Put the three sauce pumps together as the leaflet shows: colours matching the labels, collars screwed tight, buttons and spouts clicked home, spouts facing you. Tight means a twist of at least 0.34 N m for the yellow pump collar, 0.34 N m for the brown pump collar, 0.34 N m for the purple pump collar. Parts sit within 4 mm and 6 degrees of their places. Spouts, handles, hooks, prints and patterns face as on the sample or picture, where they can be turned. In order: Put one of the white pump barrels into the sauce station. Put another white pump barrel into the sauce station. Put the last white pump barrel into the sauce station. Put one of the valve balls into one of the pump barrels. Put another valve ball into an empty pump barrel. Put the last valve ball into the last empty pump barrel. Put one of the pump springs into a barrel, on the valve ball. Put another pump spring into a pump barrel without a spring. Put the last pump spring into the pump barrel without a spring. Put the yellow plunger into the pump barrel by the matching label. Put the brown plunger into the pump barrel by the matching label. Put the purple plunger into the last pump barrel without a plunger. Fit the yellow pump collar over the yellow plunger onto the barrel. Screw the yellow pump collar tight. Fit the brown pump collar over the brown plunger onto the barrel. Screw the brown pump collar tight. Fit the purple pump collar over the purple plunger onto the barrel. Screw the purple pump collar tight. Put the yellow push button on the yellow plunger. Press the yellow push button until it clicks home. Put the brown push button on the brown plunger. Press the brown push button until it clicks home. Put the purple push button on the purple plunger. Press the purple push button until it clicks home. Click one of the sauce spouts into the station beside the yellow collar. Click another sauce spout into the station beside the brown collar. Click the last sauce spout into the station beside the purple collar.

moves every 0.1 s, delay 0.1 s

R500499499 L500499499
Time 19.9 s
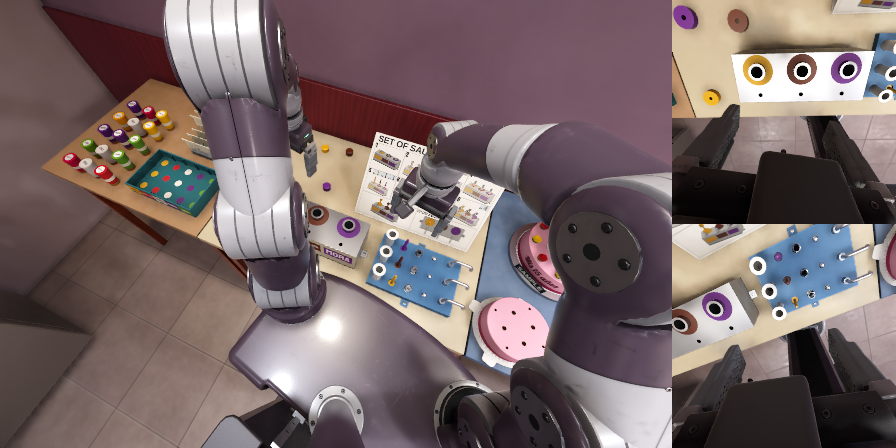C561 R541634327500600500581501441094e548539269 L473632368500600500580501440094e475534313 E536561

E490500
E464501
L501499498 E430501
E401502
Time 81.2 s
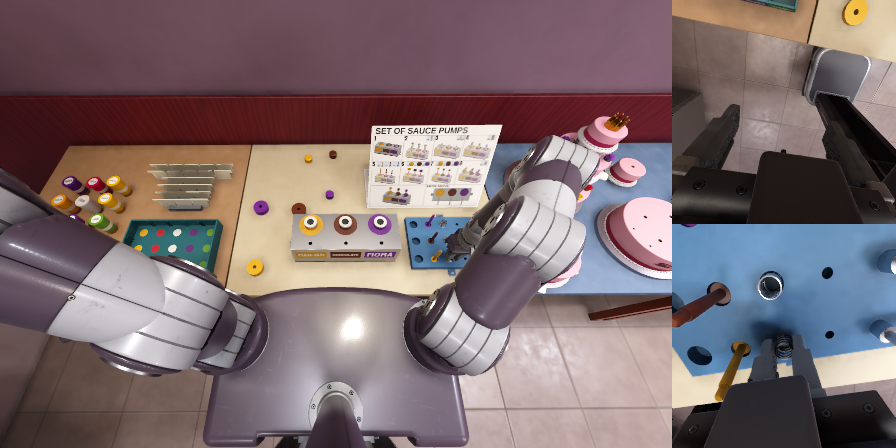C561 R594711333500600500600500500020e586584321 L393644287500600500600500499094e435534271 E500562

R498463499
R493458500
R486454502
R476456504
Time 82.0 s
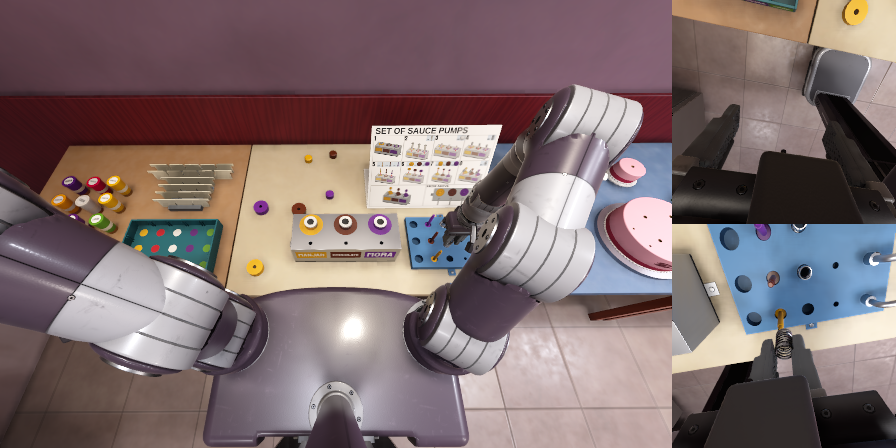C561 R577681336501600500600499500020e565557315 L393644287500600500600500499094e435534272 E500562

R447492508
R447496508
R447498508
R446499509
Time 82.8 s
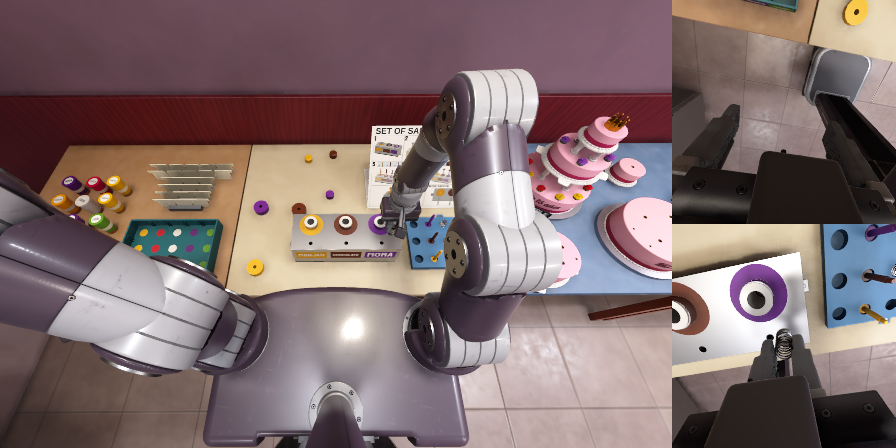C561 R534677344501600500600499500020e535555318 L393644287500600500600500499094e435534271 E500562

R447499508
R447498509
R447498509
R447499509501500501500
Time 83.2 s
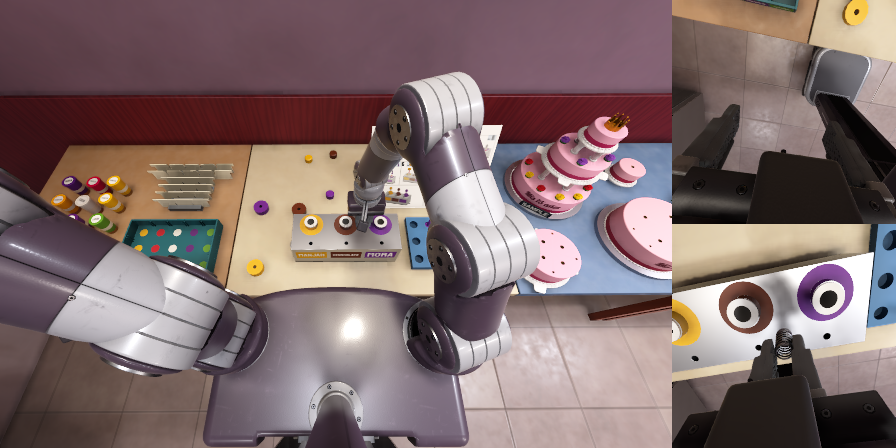C561 R512676348501600500600499500020e522558317 L393644287500600500600500499094e436534271 E500562

R447499509
R447500509
R447501509
R455504508
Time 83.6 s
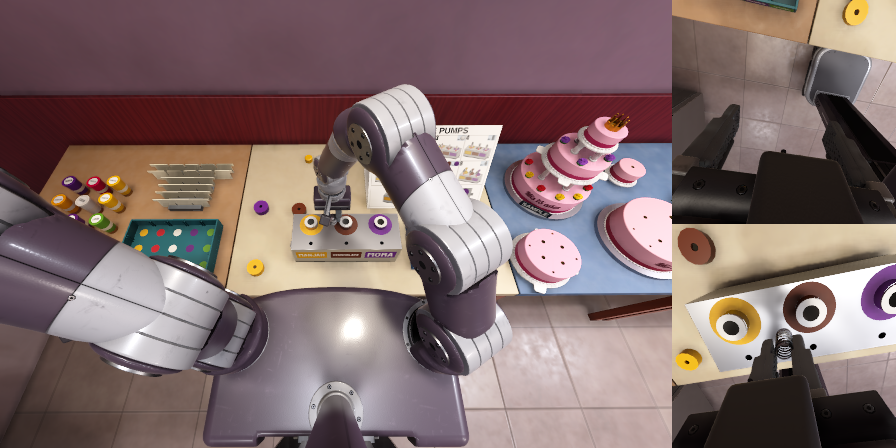C561 R490676352501600500600499500020e510563317 L393644287500600500600500499094e436534271 E500562

R467506505
R481506503
R493503501
hold
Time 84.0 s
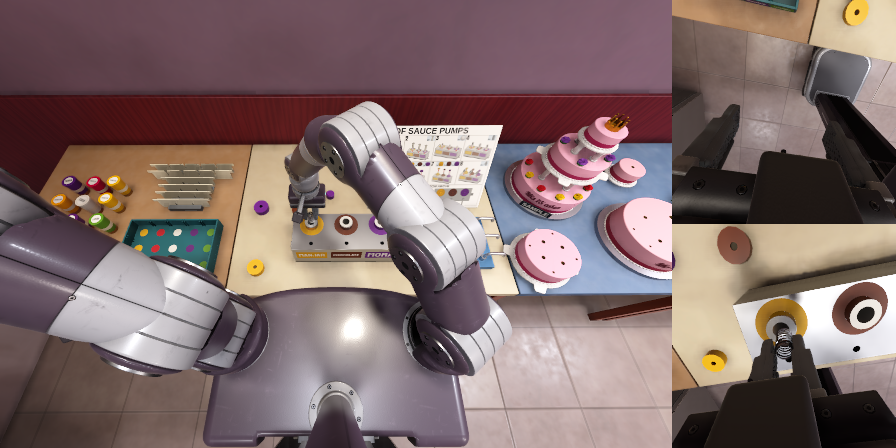C561 R478678354500600500600500500020e505568318 L394644287500600500600500499094e436534271 E500562

hold
R500499499
R500501500
R500504500
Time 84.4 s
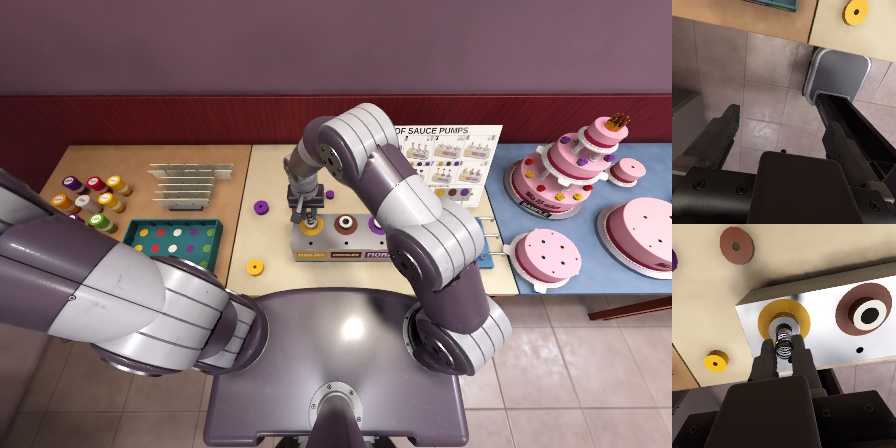C561 R477678354500600500600500500020e505568318 L394644287500600500600500499094e436534271 E500562

R501506500
R501507500
R501506499
R501503499
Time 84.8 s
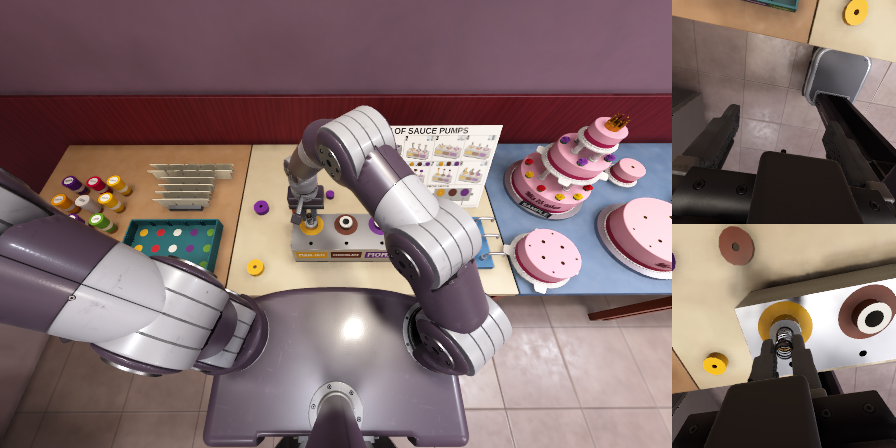C561 R477681355500600500600500500020e504571319 L394644287500600500600500499094e436534271 E500562

hold
hold
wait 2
R502499499
hold
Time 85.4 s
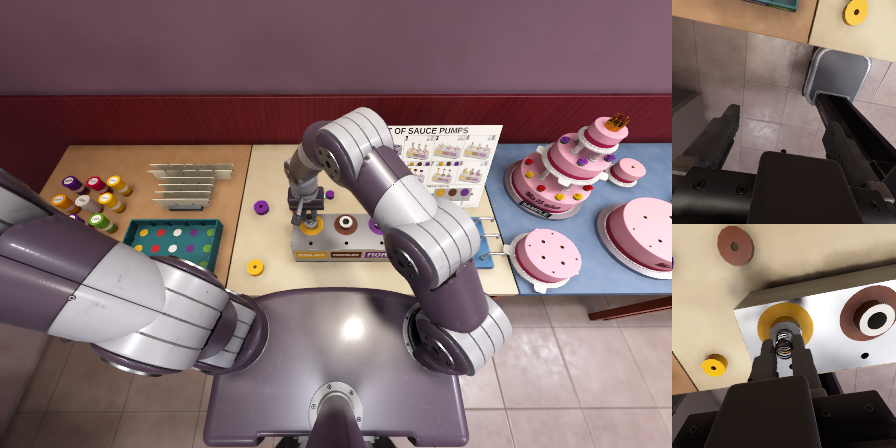C561 R477682354500600500600500500020e504571319 L394644287500600500600500499094e436534271 E500562

hold
hold
R501506499
R501512499
R501513499
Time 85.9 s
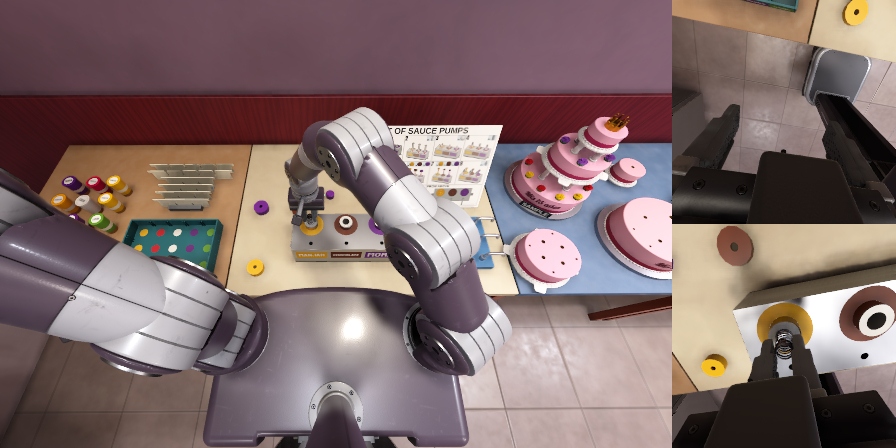C561 R477684354500600500600500500020e504572320 L394644287500600500600500499094e436534271 E500562

R501510499
R501505499
hold
hold
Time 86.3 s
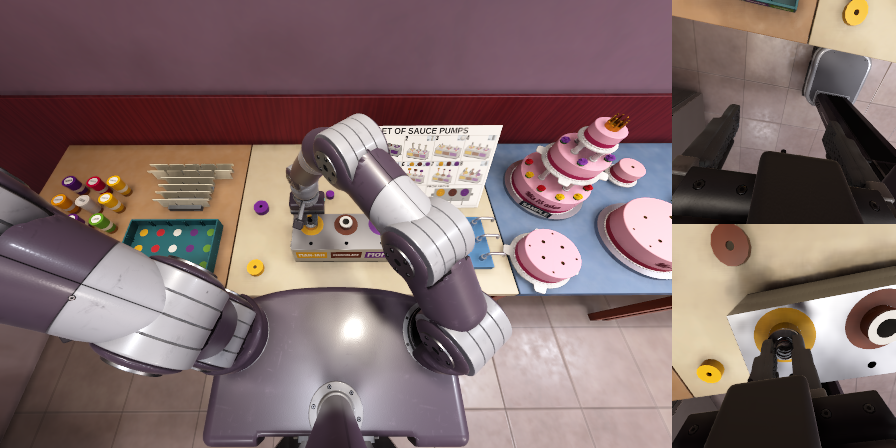C561 R477687354500600500600500500020e503574321 L394644287500600500600500499094e436534271 E500562

R501499499500500500510
R501499499500500500508
hold
hold
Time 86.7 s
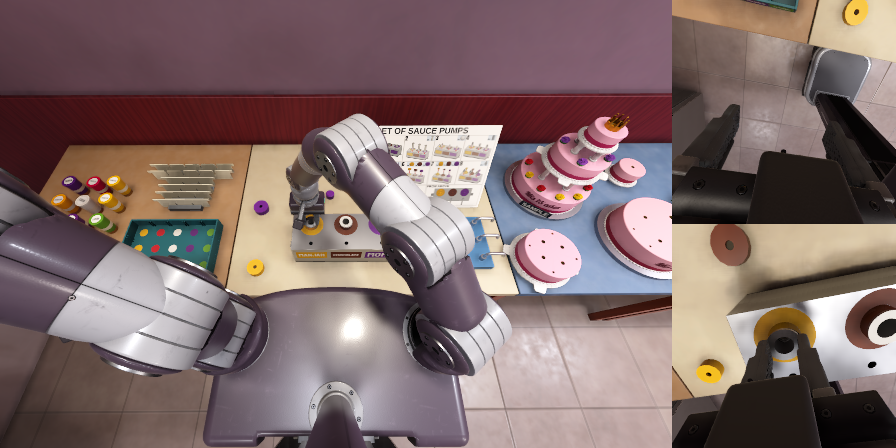C561 R477687354500600500600500500028e503574321 L394644287500600500600500499094e436534271 E500562

R502499500500500500509
R508495499
R516490499
R532490498
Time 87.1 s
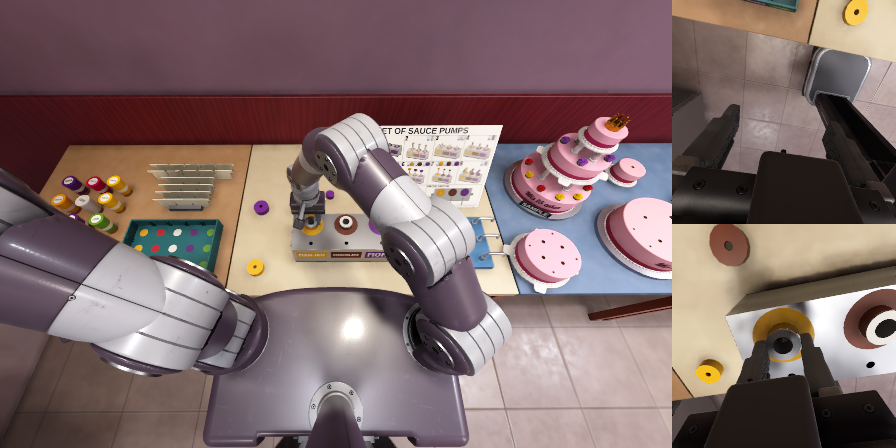C561 R479686354500600500600500500037e505572320 L394644287500600500600500499094e436534271 E500562

R546493497
R554496497
R556498497
R557500497
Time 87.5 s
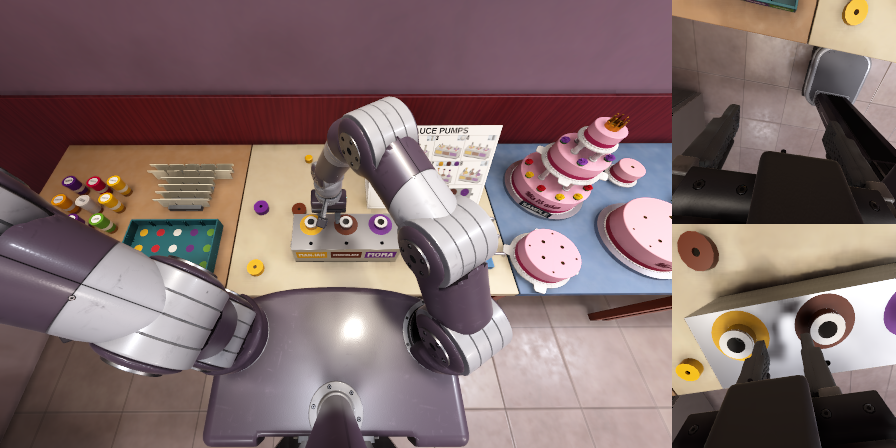C561 R498684354499600500600501500037e517566322 L394644287500600500600500499094e436534271 E500562

R556500497
R556500497
R557500496
R557500497
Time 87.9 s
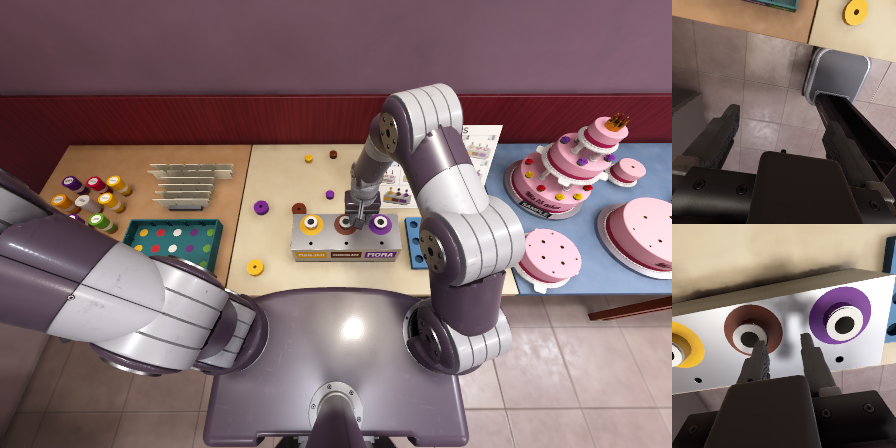C561 R521684352499600501600501500037e531563324 L393644287500600500600500499094e435534271 E500562

R557500497
R557500497
R556500497
R557501498
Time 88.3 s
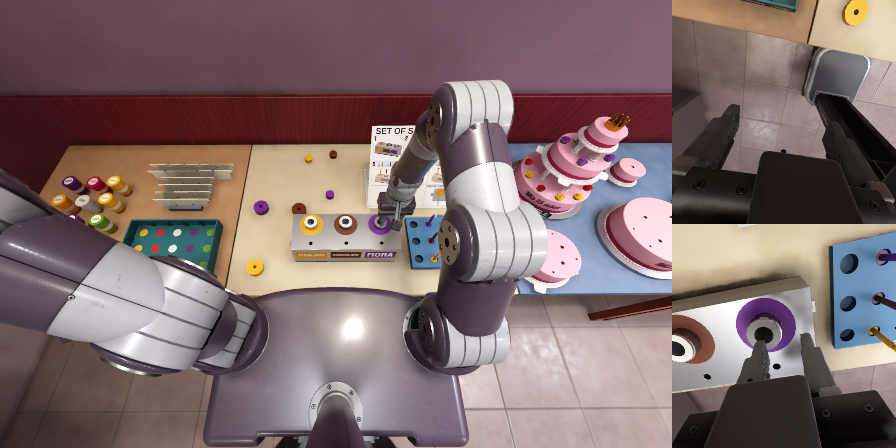C561 R544684351499600501600501500037e547562324 L393644287500600500600500499094e435534271 E500562

R557501498
R557501497
R556503497
R555507498
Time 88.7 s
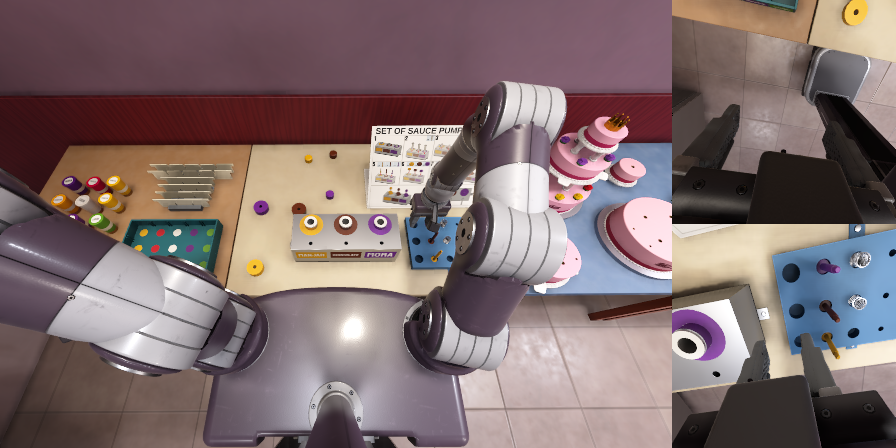C561 R568685350499600501600501500037e563564323 L393644287500600500600500499094e435534271 E500562

R554513498
R549522498
R542530498
R528531499500500499500
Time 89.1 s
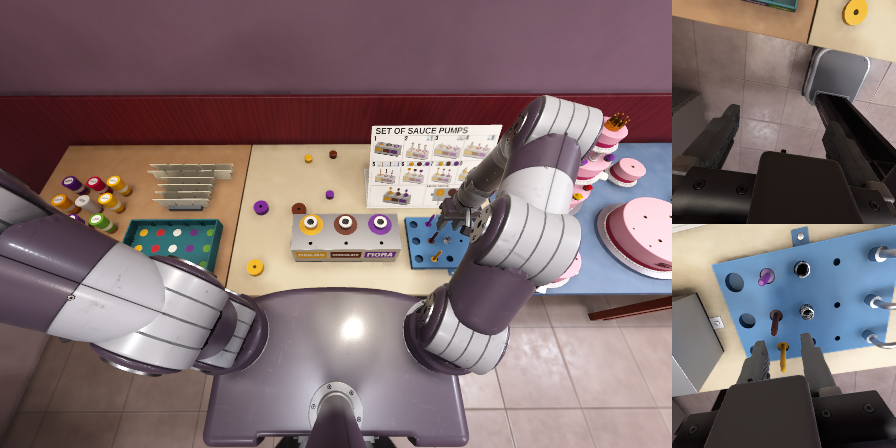C561 R589692349499600500600501500037e577573323 L393644287500600500600500499094e435534271 E500562

R513527499
R504516500
hold
hold
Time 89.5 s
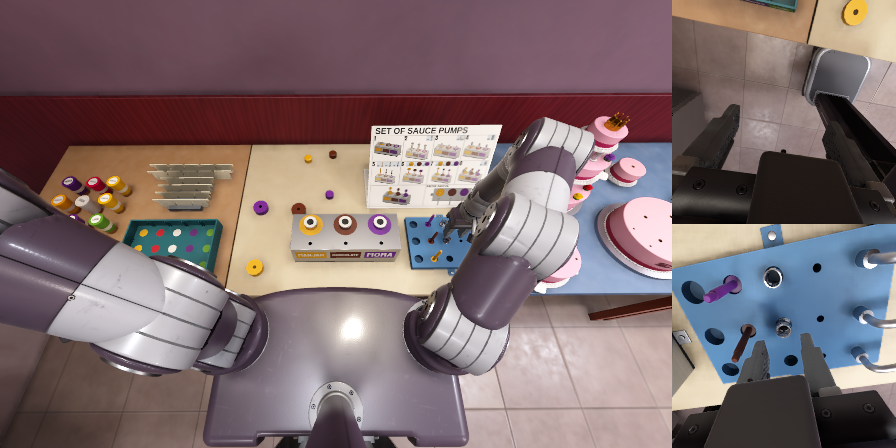C561 R594702349500600500600500500037e580580325 L393644287500600500600500499094e435534271 E500562

R500499499500500500500
hold
hold
hold
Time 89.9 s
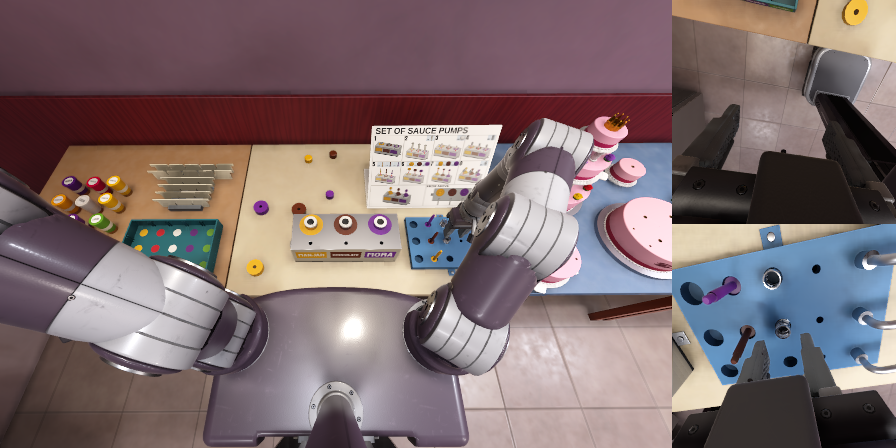C561 R594702349500600500600500500037e580580325 L393644287500600500600500499094e435534271 E500562

hold
R499499499
R498499499
hold
hold
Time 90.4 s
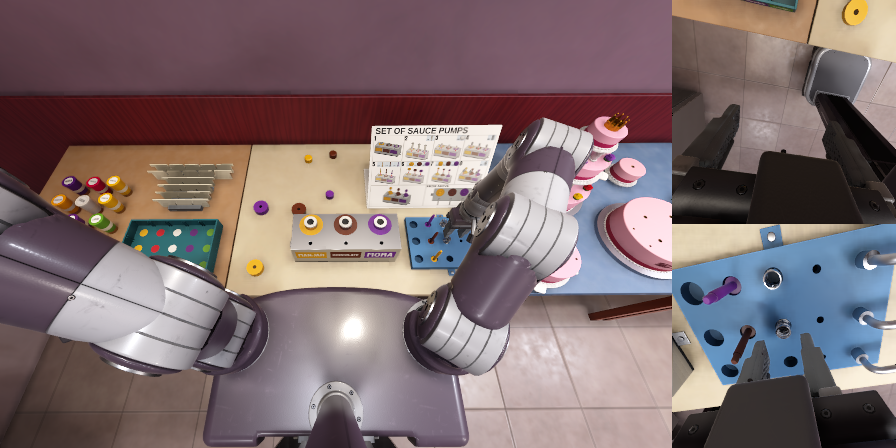C561 R594701349500600500600500500037e580580325 L393644287500600500600500499094e435534271 E500562

hold
R500508500
R500517500
R499521500
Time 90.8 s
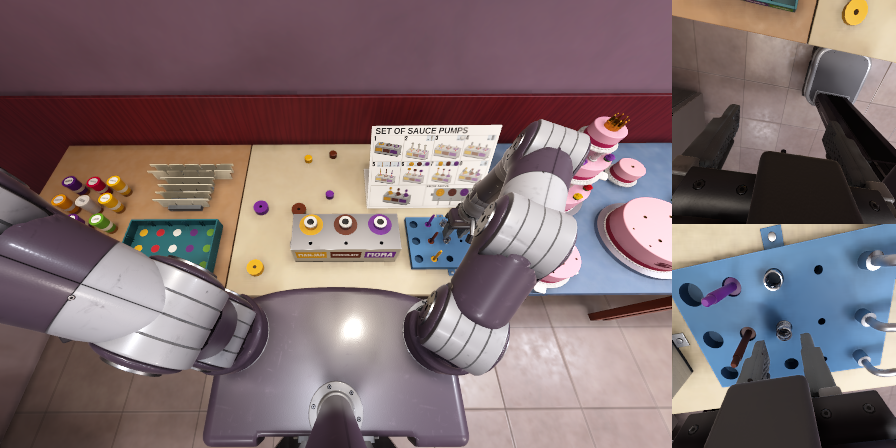C561 R594705349500600500600500500037e580583326 L393644287500600500600500499094e435534271 E500562

R499520500
R500516499
R500511499
hold
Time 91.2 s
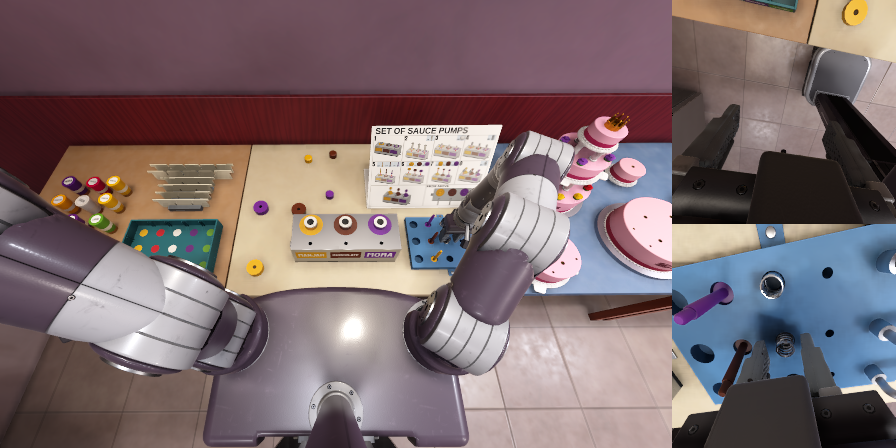C561 R594712349500600500600500500037e581590327 L393644287500600500600500499094e435534271 E500562

hold
hold
R500500499500500500480
R500500499
hold
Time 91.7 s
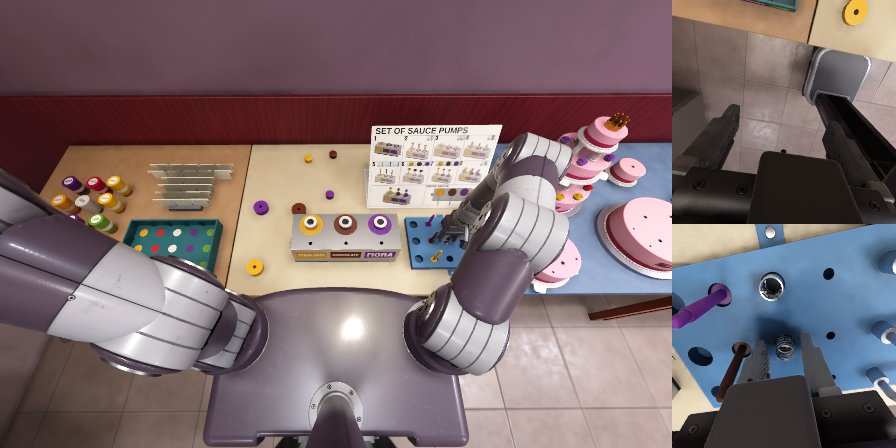C561 R594713350500600500600500500020e581590328 L393644287500600500600500499094e435534271 E500562

hold
R500493499
R500481499
R499470499
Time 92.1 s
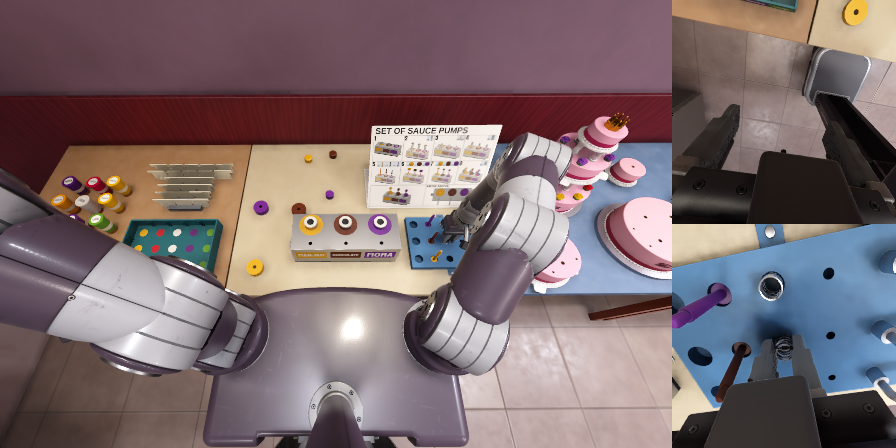C561 R594711349500600500600500500020e581587327 L393644287500600500600500499094e435534271 E500562

R498461499
R492456499
R484453500
R473455501
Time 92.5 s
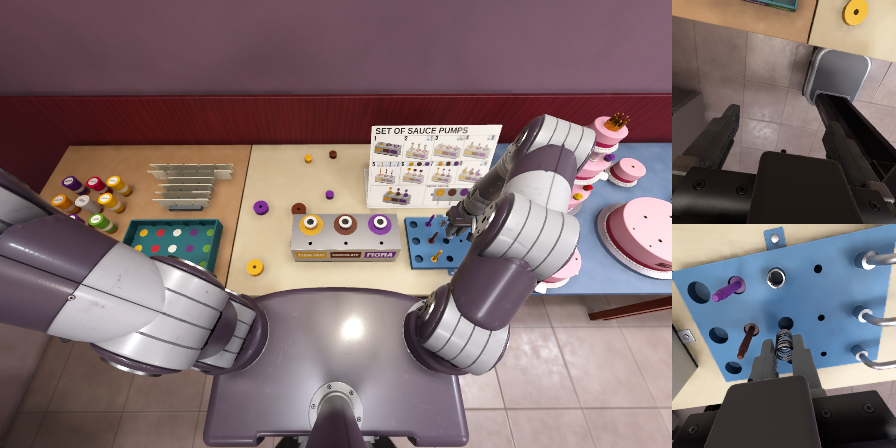C561 R591695349500600501600500500020e576572322 L393644287500600500600500499094e435534271 E500562

R462461501
R454471501
R449480502e467480500 Le500501500
R446488503
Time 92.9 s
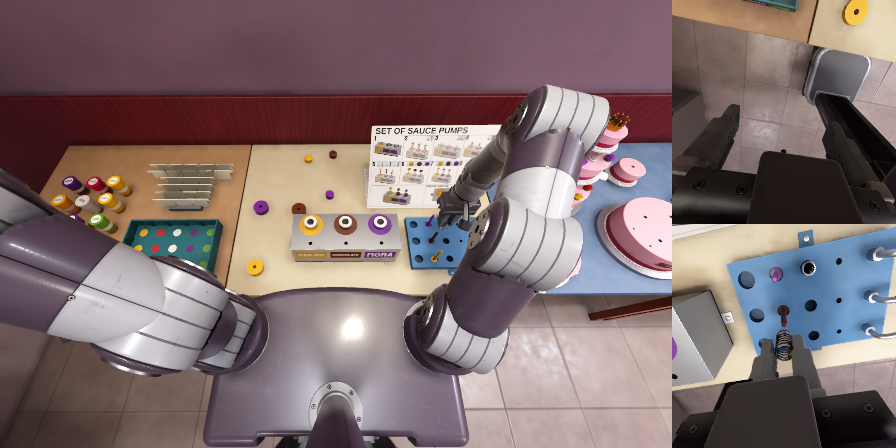C561 R576680350501600500600499500020e563560320 L393644287500600500600500499094e435534271 E500562

R445493503
R445496502
R445497502
R445497502
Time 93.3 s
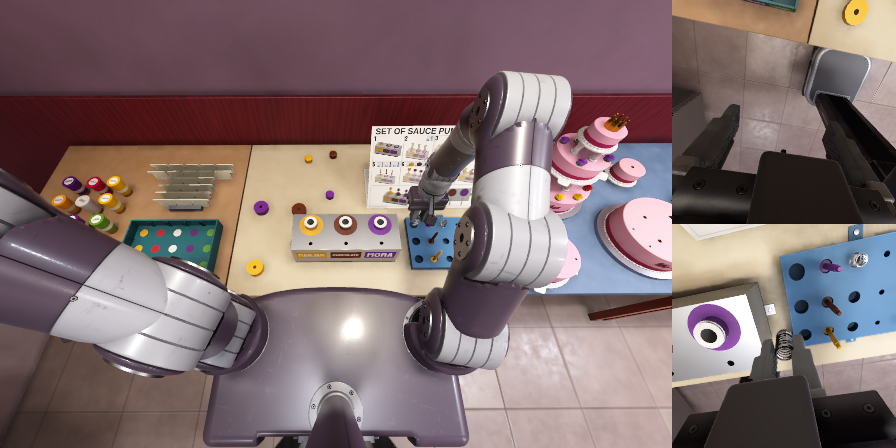C561 R553677352501600500600499500020e548557321 L393644287500600500600500499094e435534271 E500562

R444498502
R444498502
R445498502
R445499503
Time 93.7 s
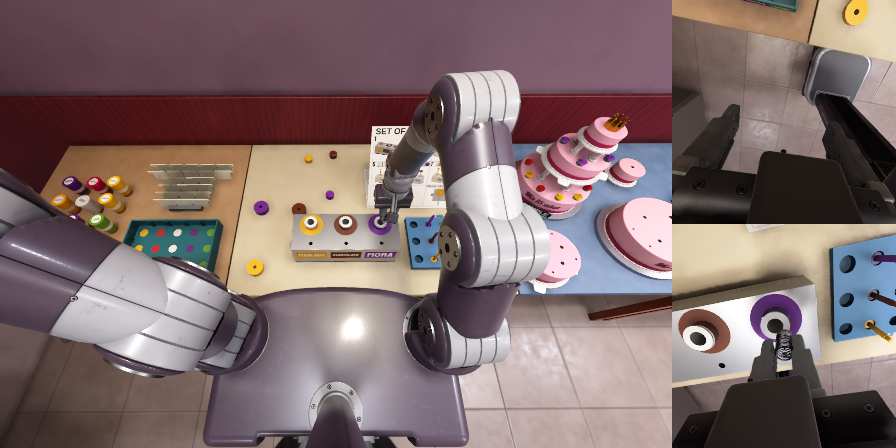C561 R530677353501600500600499500020e533558321 L393644287500600500600500499094e436534271 E500562

R445501503
R452503502
R464505501
R478505501
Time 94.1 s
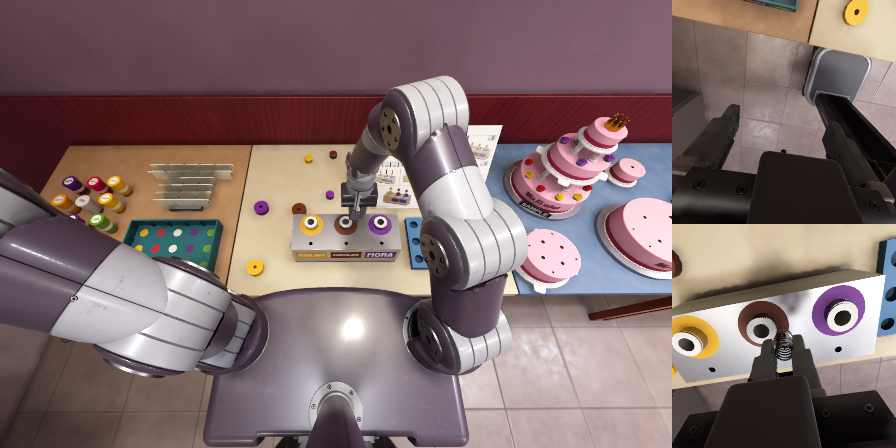C561 R509677354500600500600500500020e522561321 L394644287500600500600500499094e436534271 E500562

R491503500
R499501500501500500500
hold
R501499499
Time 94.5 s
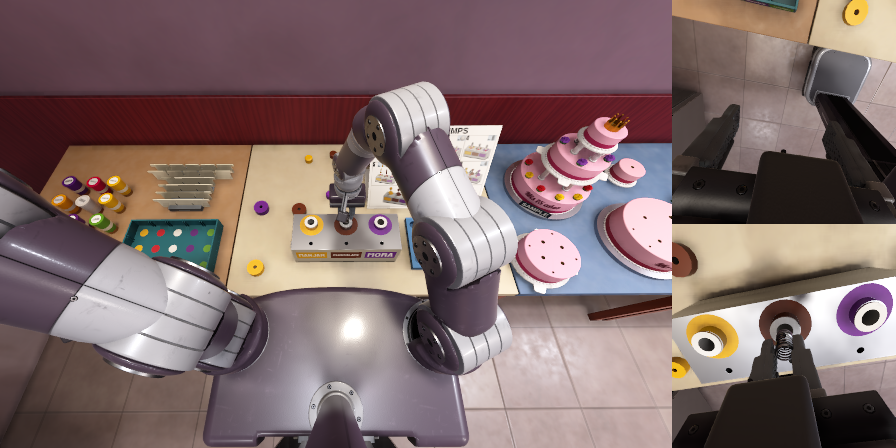C561 R505679355500600500600500500020e520562321 L393644287500600500600500499094e436534271 E500562

hold
hold
hold
R502499500
hold
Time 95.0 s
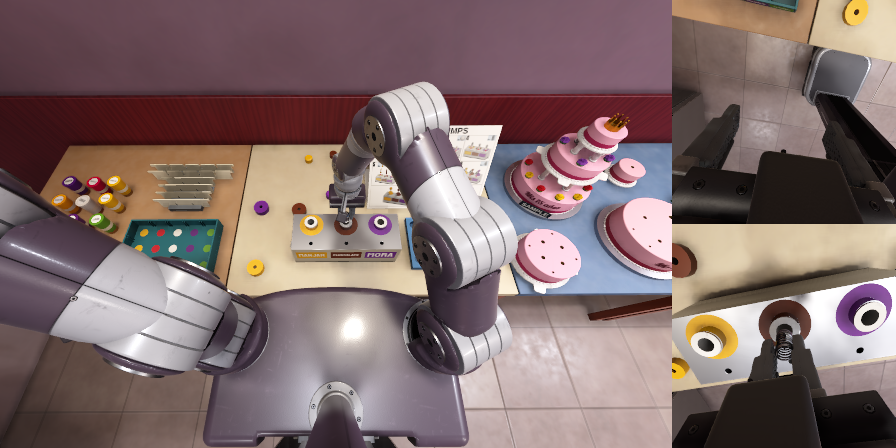C561 R505679355500600500600500500020e520562321 L393644287500600500600500499094e436534271 E500562

hold
R501500499
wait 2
R501502499
R500505499
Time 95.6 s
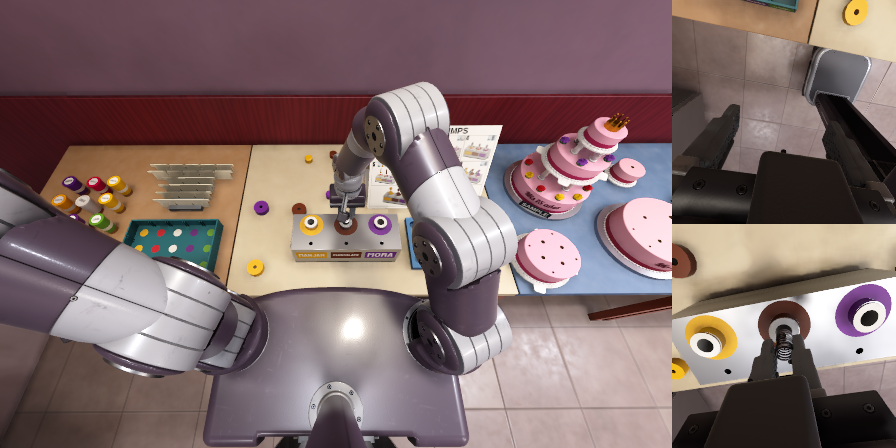C561 R505679355500600500600500500020e520562321 L393644287500600500600500499094e436534271 E500562

R500507499
R501507499
R501505500
hold
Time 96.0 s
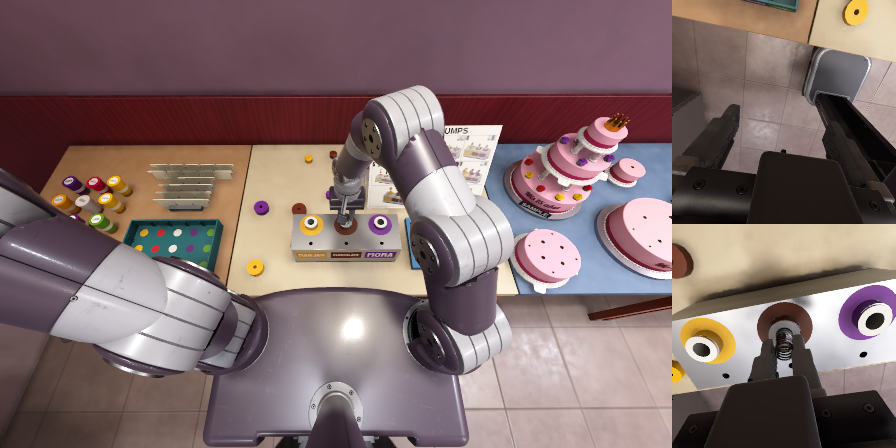C561 R505682355500600500600500500020e520565322 L393644287500600500600500499094e436534271 E500562

R501499499
hold
hold
hold
R501506499
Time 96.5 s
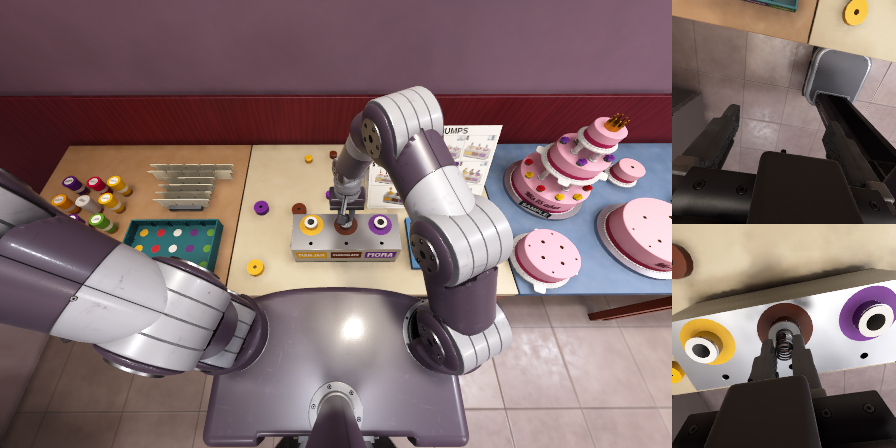C561 R505682355500600500600500500020e519565322 L393644287500600500600500499094e436534271 E500562

R501513499
R501514499
R501510500
R501505499
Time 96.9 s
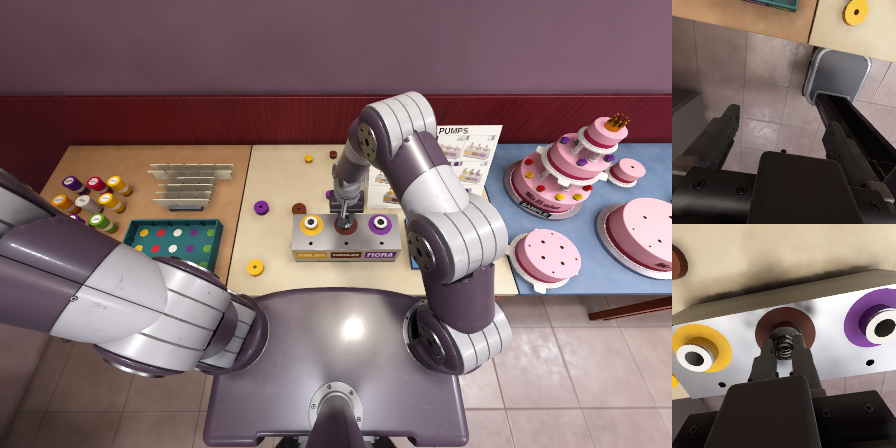C561 R505687355500600500600500500020e519569324 L393644287500600500600500499094e436534271 E500562

R501501499
hold
hold
R501499499500500500510
R501499499500500500508
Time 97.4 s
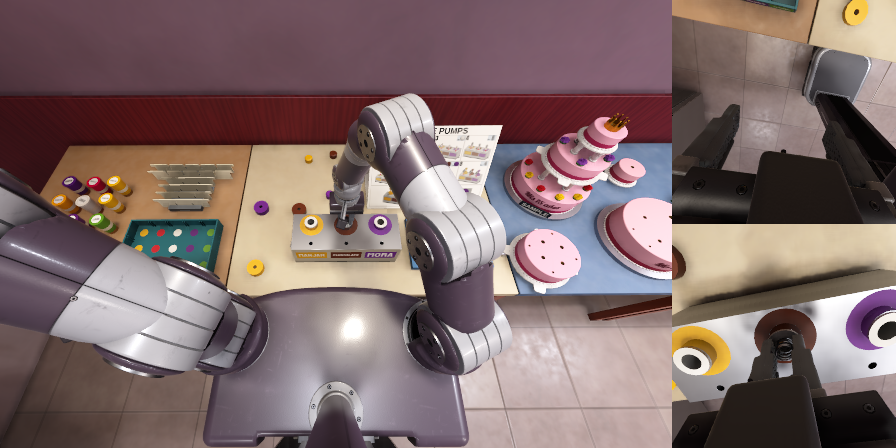C561 R505688355500600500600500500023e518569325 L393644287500600500600500499094e436534271 E500562

hold
hold
R504497500500500500509
R510492501
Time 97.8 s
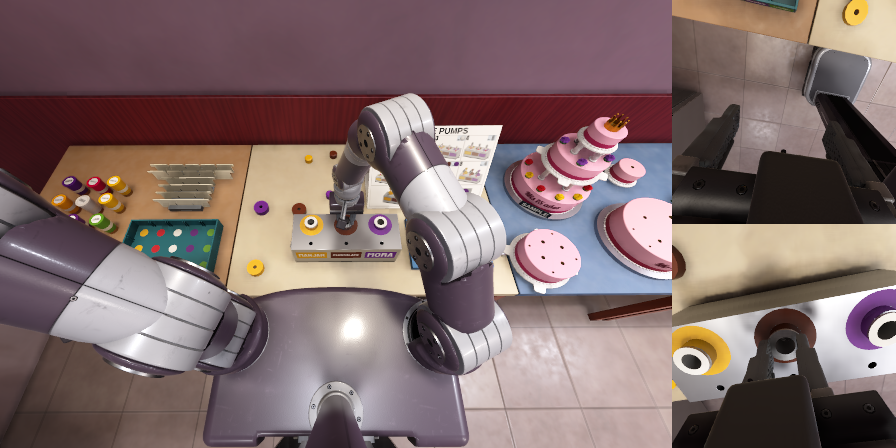C561 R505688355500600500600500500028e519569324 L393644287500600500600500499094e436534271 E500562

R522490502
R538492503
R549495505
R553498506
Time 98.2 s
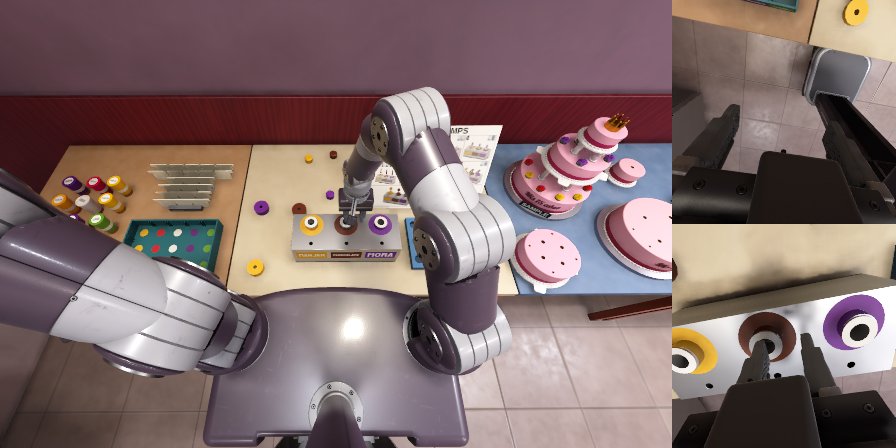C561 R517685356500600500600500500037e528565325 L394644287500600500600500499094e436534271 E500562

R554499507500500500500
R554500506
R554500506
R554500506
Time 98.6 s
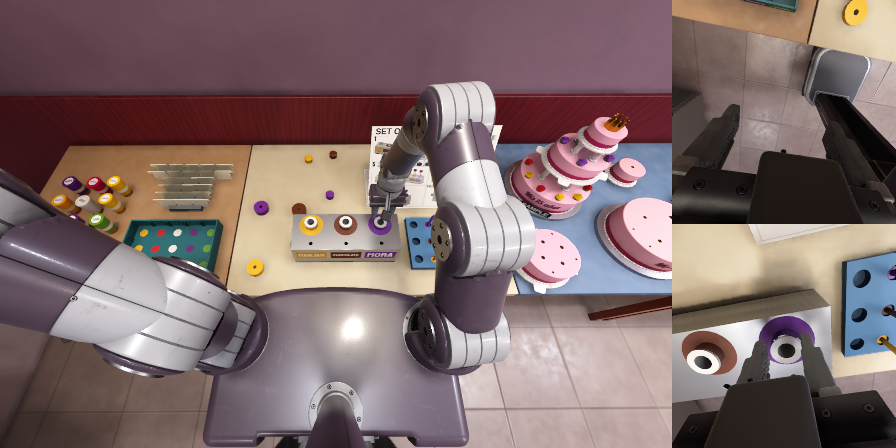C561 R538684359499600500600501500037e543565327 L393644287500600500600500499094e435534271 E500562

R554500506
R554501506
R554502506
R554503507
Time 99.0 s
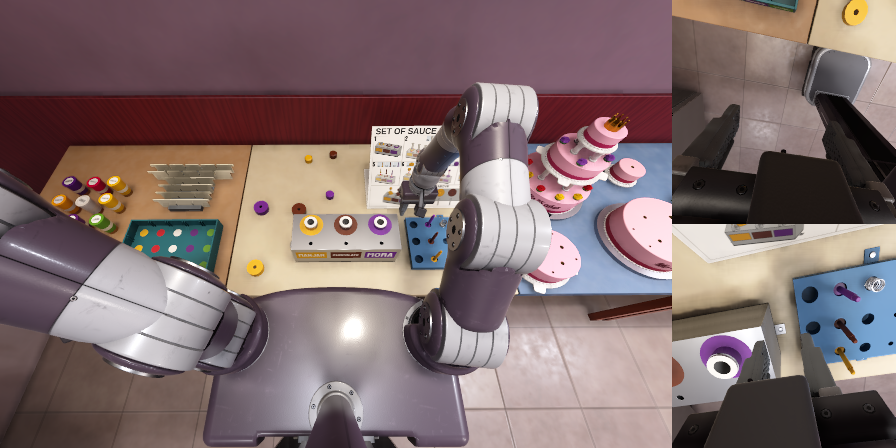C561 R561685361499600500600501500037e557567328 L393644287500600500600500499094e435534271 E500562

R554506507
R553510506
R549517506
R543527505
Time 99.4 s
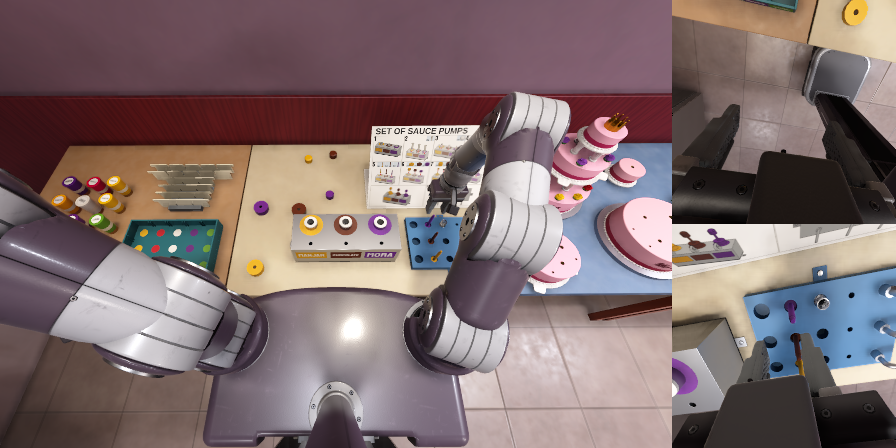C561 R583688364499600500600501500037e571574328 L393644287500600500600500499094e435534271 E500562

R532531504
R518530502
R507521501
hold
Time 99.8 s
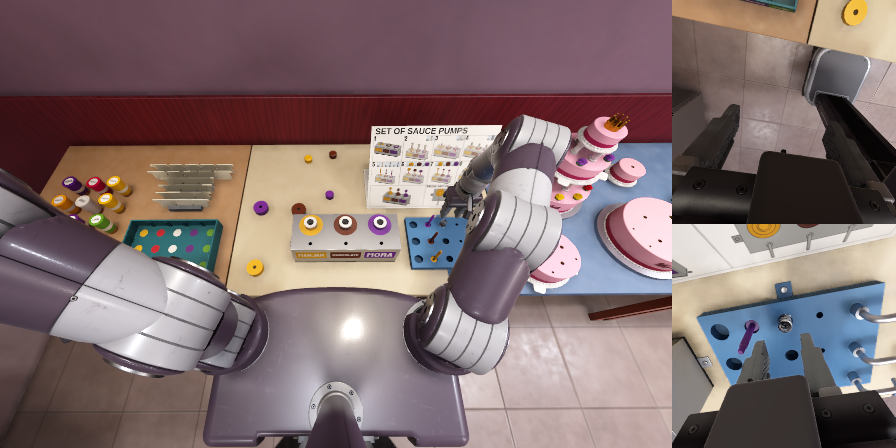C561 R594701366500600500600500500037e577586330 L393644287500600500600500499094e435534271 E500562

R500501499
hold
hold
hold
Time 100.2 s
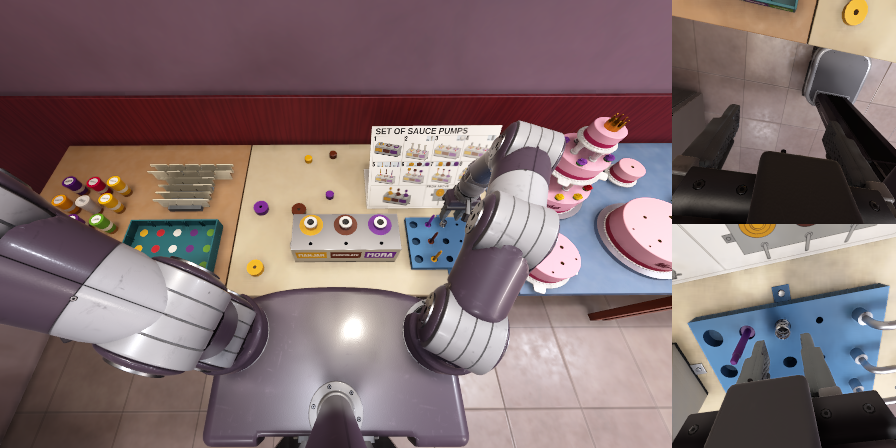C561 R594702366500600500600500500037e577586331 L393644287500600500600500499094e435534271 E500562

hold
R499499500
hold
R499499499
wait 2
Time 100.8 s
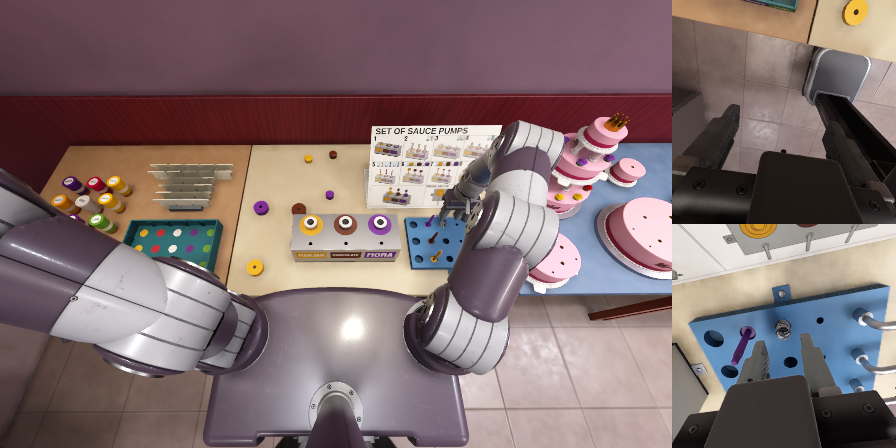C561 R594702366500600500600500500037e577586331 L393644287500600500600500499094e435534271 E500562

R500508499
R499517499
R499521499
R500519500
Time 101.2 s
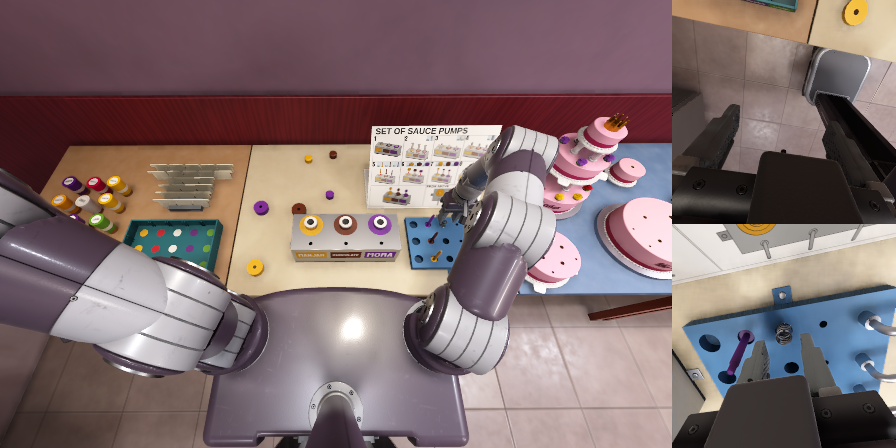C561 R594708366500600500600500500037e577592332 L393644287500600500600500499094e435534271 E500562

R500515499
R500510499
R499505499
hold
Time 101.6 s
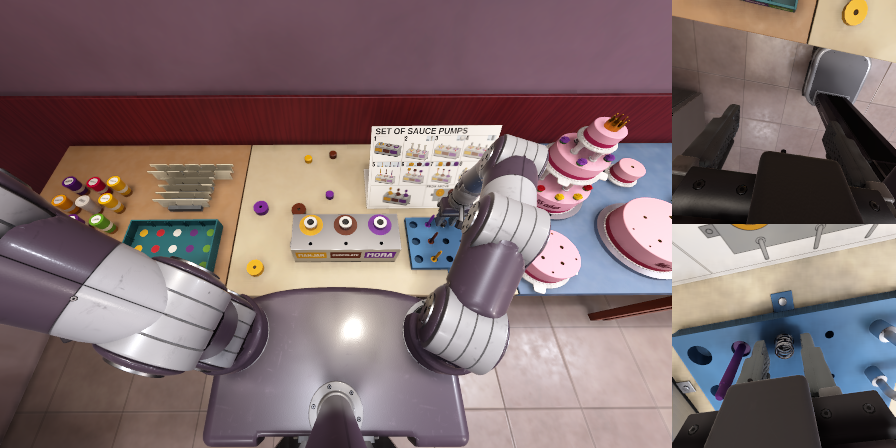C561 R594713366500600500600500500037e578596333 L393644287500600500600500499094e435534271 E500562

R500499499
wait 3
R500499499500500500480
hold
hold
